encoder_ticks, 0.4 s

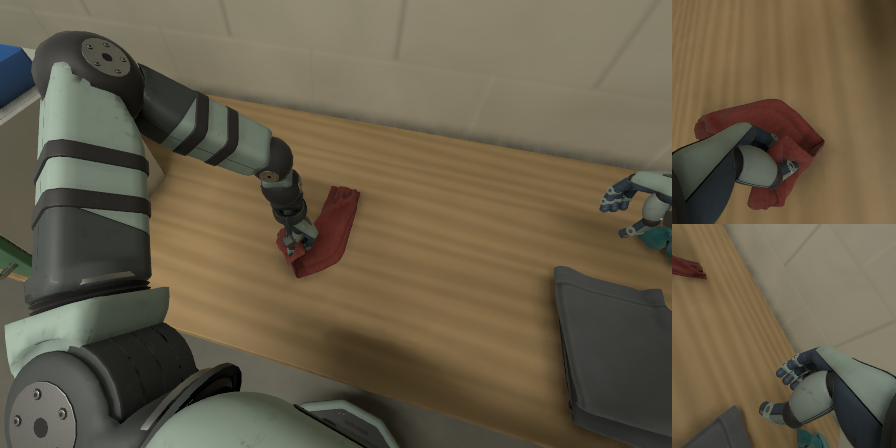R joints 147 29 16 97 12 -20 -45, 575 -236 253, -1 0 -100, 90 43 -1, 36, tips 13 15 104, 18 63 106, 3 63 105, -11 64 102. L joints 124 38 25 113 37 -7 -63, 399 276 41, -42 32 -85, -68 51 53, 0, tips 14 -37 103, 17 -50 105, 4 -49 105, -11 -45 103. Torso joints 729. Base. Head 26 54. Camera 120 32 652, 52 25 -82, 43 -90 0
3721,2378,2228,3151,2190,1816,1538,36,13,15,104,18,63,106,3,63,105,-11,64,102,3458,2484,2327,3337,2474,1971,1333,0,14,-37,103,17,-50,105,4,-49,105,-11,-45,103,729,0,0,2048,2341,2668

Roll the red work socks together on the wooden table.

3721,2378,2228,3152,2190,1816,1538,36,13,15,104,18,63,105,3,63,105,-10,64,102,3380,2329,2354,3195,2549,1822,1389,0,18,-68,83,16,-28,95,4,-39,99,-11,-45,102,729,0,0,2048,2340,2668
